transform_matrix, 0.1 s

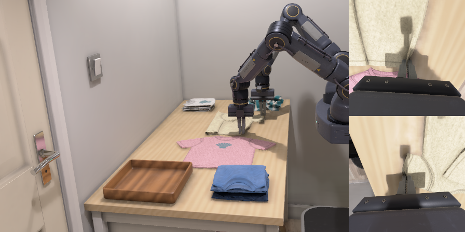R 424 -123 30, 0 0 -100, 100 -1 0, 3. L 501 114 18, 0 0 -100, -100 0 0, 4. Base. Camera 265 1873 634, 29 -92 -28, -96 -27 -8
right matrix: 0.007 1.000 -0.005 0.424 1.000 -0.007 -0.002 -0.123 -0.002 -0.005 -1.000 0.030; gripper: 0.003
left matrix: -0.001 -1.000 -0.003 0.501 -1.000 0.001 0.000 0.114 0.000 0.003 -1.000 0.018; gripper: 0.004
base: 0.000 0.000 0.000

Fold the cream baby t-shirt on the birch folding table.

right matrix: -0.002 1.000 0.003 0.434 1.000 0.002 0.001 -0.124 0.001 0.003 -1.000 0.051; gripper: 0.005
left matrix: -0.001 -1.000 -0.001 0.503 -1.000 0.001 0.000 0.114 0.000 0.001 -1.000 0.026; gripper: 0.005
